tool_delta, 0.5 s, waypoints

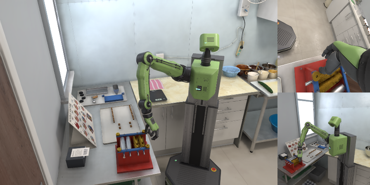R 40 983 1173, -32 95 4, 76 28 -58, 42, tips 14 22 124, 23 79 126, 6 79 125, -10 40 66. Base. Camera 1973, -2 49 87, 100 3 0

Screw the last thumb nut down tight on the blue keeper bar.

R492480507490507498509t502490500i500500500m500500500r500500500 B500500500
